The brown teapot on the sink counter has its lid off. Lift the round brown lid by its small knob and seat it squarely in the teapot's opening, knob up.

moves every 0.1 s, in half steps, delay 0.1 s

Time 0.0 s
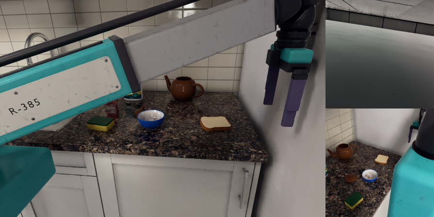C523 R576561381500600500487500401128e553497373

hold
R494500504500498500500
R484502513501496498493
R468504528501490496500
R448504546502484494488
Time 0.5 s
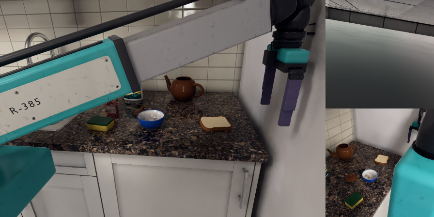C523 R574561382501600500489500401121e552497374

R431506561503480493500
R422508569505478491494
R419510572505476491500
R419510572504476491494
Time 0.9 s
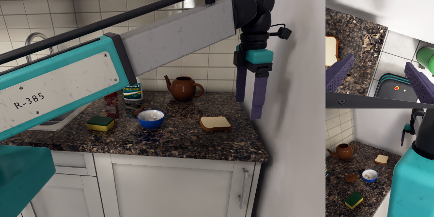C523 R560562395506600504504503400109e536499382

R418510573504476491500
R418510573505476491494
R418510573505476491500
R418510573505476493494
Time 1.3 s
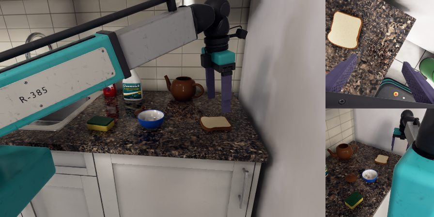C523 R542565411513599508522505403097e515502392

R418508573505476493500
R418508573505476491494
R416508573505476491500
R416510573505476491494
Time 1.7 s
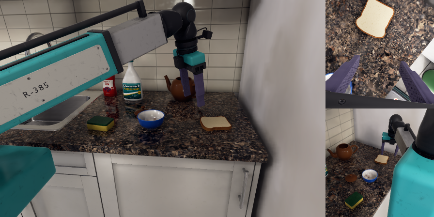C523 R525566426517598513539506408085e496505401

R418510573505476491500
R418510573505476491494
R416508573505476493500
R416508573503476493494
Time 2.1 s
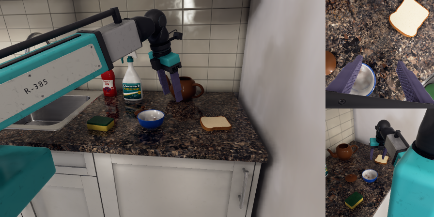C523 R507569442521596520555505417073e478508409

R418510573505476491500
R418512573505476491495
R419520570505476491500
R425532565505474491500
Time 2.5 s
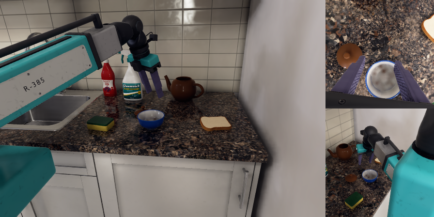C523 R489571458523594526569503428062e461511418

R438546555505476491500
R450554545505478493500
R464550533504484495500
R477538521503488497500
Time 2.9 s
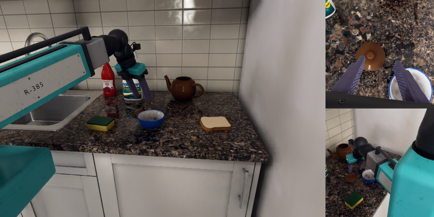C523 R477581469524591533580500440062e449520424

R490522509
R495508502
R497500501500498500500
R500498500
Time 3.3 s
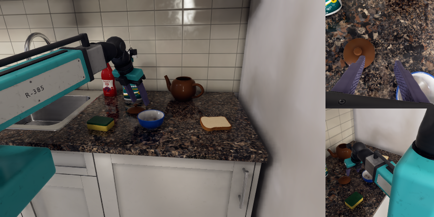C523 R475585471524591535582500443062e446525424

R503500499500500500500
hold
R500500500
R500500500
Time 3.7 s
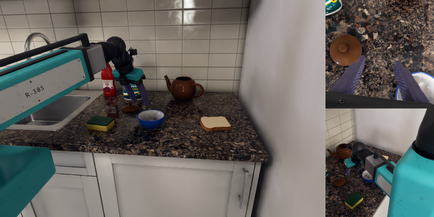C523 R475585471524591535582500443062e447525424

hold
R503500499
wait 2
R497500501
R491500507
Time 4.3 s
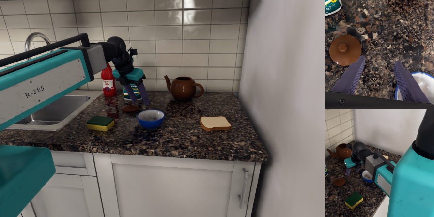C523 R475585471524591535582500443062e447525424

R483500517
R465502534
R450504547
R440506554
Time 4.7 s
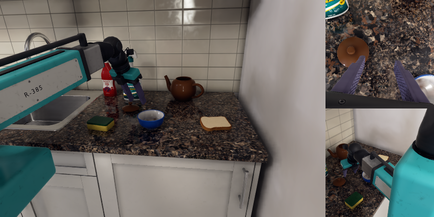C523 R469585476524591535582500443062e443525428

R444504551
R457502539
R474502524
R489502513
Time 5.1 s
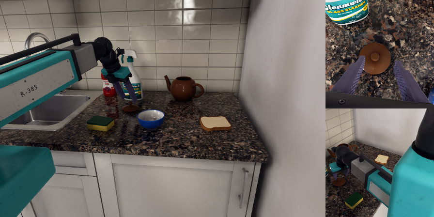C523 R459586485524591534582500443062e434526437

hold
hold
hold
R502506501500500500494
R504516506500500500482
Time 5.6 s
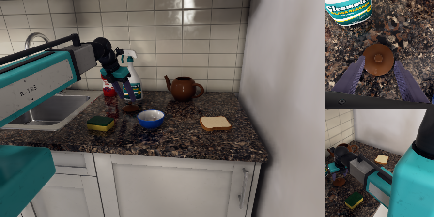C523 R458586486524591535582500443062e433526438

R506526511
R508532514500500500476
R508528512
R507520509
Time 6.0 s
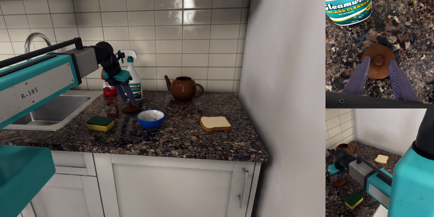C523 R459591488524591535582500443038e434530440

R503512503
hold
hold
R500498500500500500462
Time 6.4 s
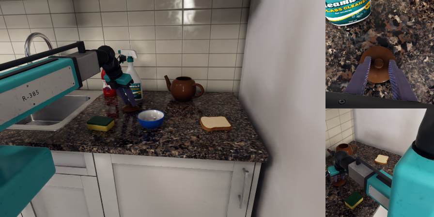C523 R460594489524591535582500443038e435533441

hold
hold
hold
hold
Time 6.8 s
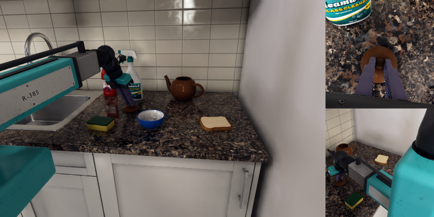C523 R460594489524591535582500443019e435533441

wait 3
R502488501
R502472501
R507448503
R519428507
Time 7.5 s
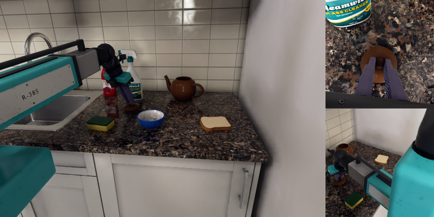C523 R460592489524591535582500443019e435530442

R538416519
R555418525
R567422532
R572426534
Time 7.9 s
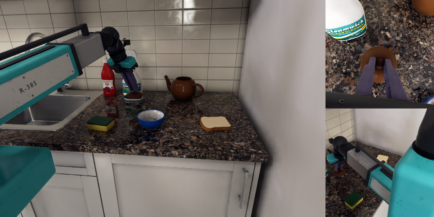C523 R467575493524591534582500443019e442517446

R578434537
R586446539
R590460544
R594472545
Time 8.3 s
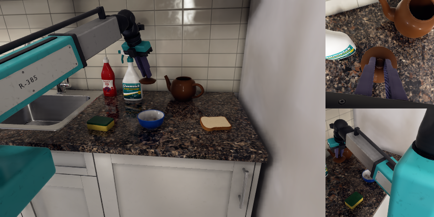C523 R484561500524591534582500443019e457504455

R597484544
R599492545
R598498546
R596500546
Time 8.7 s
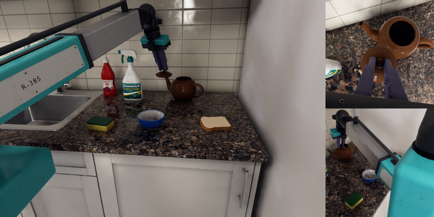C523 R504558510524591534582500443019e475500465

R591500542
R580498537
R558498527
R535498516
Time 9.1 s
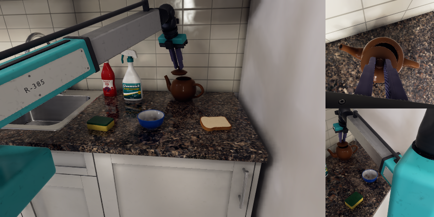C523 R523558519524591534582500443019e493500475

R515498506
hold
hold
hold
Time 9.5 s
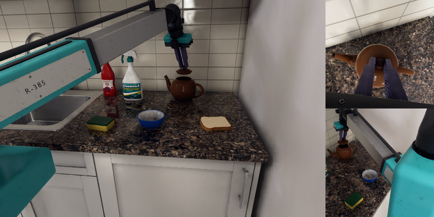C523 R528558521524591535582500443019e497500477

hold
hold
R499498502
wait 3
R501508498
R500518500
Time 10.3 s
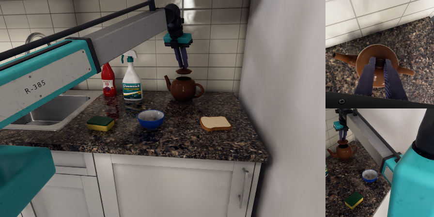C523 R528557521524591535582500443019e497499477

R500530500
R500534500
R500530500
R500520500
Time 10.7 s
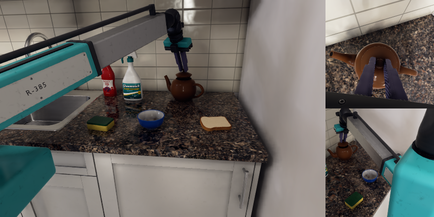C523 R528563521524591535582500443019e497504477

R500516500
R500514500
hold
hold
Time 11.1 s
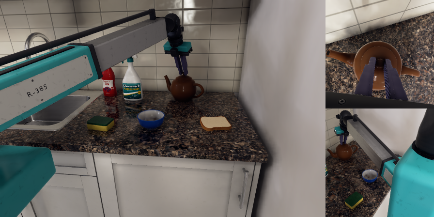C523 R528567521524591535582500443019e497508477

R501502498500500500525
hold
hold
R500502500
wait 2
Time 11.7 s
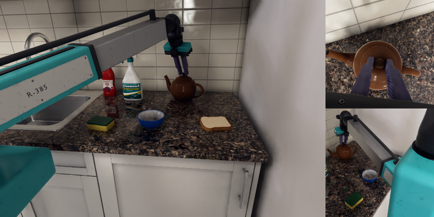C523 R528567521524591535582500443037e497508477

R500496500
R498488495
R494476489500500500509
R482460474
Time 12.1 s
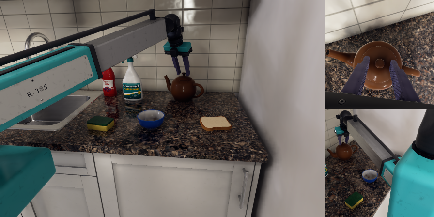C523 R527566521524591535582500443044e497507476

R470450456500500500509
R456452436
R448460424500500500506
R448468424
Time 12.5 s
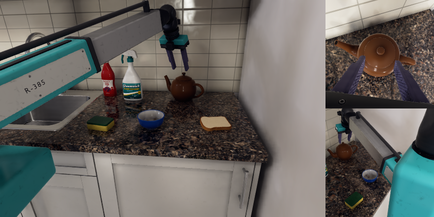C523 R521557512524591535582500443062e491500468

R453474433
R467482451
R480490469
R492496486
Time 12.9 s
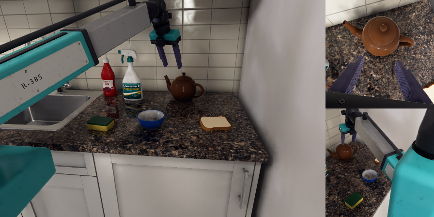C523 R512552498524590535582500443068e481495454

R497498497499500502503
hold
R500500500500500500500
hold
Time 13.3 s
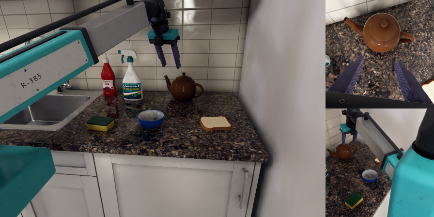C523 R510551497524591535582500443070e480495452

hold
hold
hold
hold
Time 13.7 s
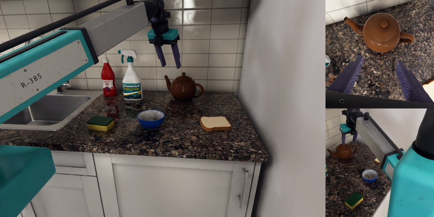C523 R510551497524591535582500443071e480495452

hold
hold
hold
hold
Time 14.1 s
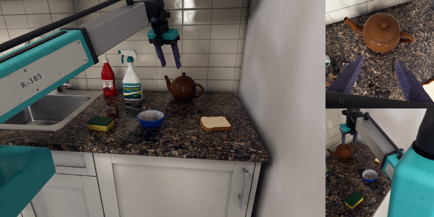C523 R510551497524591535582500443071e480495452

done
